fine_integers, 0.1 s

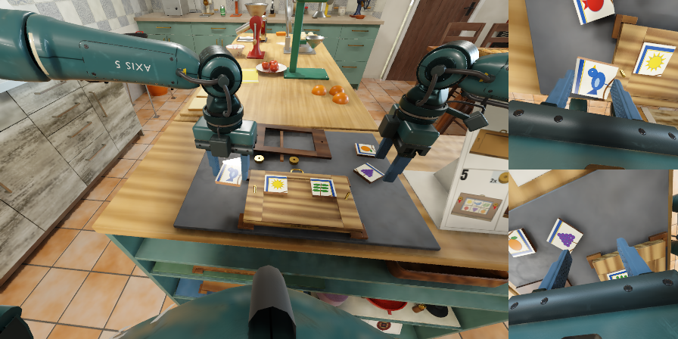R 467 -272 99, 0 1 -100, -99 16 0, 69. L 427 77 95, 0 0 -100, -13 -99 0, 55. Base. Camera 112 5 404, 72 4 -69, 6 -100 0
46738,-27228,9876,-20348,23892,94,6891,42748,7703,9458,31320,-2069,-68,5490,0,0,0

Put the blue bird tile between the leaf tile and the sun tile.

53076,-28708,9857,-20314,23844,-14,6891,43417,2785,9426,30135,-8513,16,4507,-10,-15,-2
